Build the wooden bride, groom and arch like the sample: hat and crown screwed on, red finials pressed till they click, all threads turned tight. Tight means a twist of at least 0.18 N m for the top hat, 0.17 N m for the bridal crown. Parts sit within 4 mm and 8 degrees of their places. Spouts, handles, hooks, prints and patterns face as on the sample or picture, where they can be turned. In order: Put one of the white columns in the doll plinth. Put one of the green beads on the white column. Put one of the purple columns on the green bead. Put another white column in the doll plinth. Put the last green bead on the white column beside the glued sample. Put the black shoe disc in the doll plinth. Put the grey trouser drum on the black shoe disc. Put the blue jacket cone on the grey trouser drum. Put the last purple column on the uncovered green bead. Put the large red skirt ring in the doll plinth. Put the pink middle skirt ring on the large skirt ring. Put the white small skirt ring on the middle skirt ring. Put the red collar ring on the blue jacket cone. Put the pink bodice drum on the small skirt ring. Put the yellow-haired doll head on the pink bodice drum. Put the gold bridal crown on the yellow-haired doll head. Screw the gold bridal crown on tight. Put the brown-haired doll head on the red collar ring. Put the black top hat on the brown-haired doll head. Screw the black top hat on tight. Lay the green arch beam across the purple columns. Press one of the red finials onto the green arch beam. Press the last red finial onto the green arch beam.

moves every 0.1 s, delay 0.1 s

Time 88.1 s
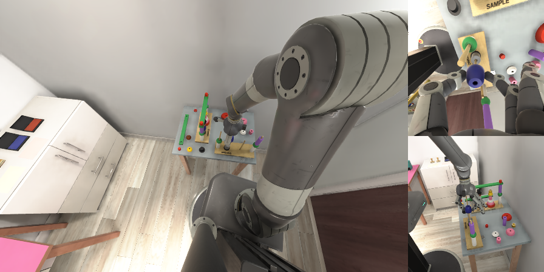C561 R541679343507600497540500592036t500468676i530607671m500528678r470595676e541528287

R501530500502500504500
R502525499502498504500
R501519499502497504500t500508498m500488497
R500513500501497503500t500503499i500501500m500496499
R500509500501497501500t500499500m500501500
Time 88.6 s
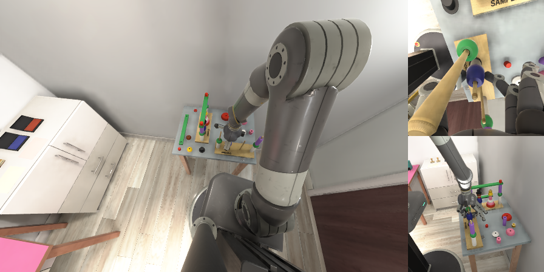C561 R541693342501600499538501593037t500468676i530607671m500528678r470595676e543534299

Rt500498500m500502500
R500501500t500497500m500503500
Rt500496500i500499501m500504500
Rt500493500i500508494m500507500r500514493
Rt500496500i500512491r500520489
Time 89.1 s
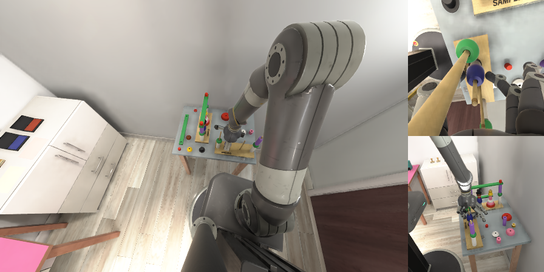C561 R541695343500600500535500594044t500464676i530608671m500532679r470595676e543535302

Ri500508494r500522486
R500498500i500507495r500516489
R500491500i500511490r500512491
R500482499t500505500m500494500r500508493
R500474499
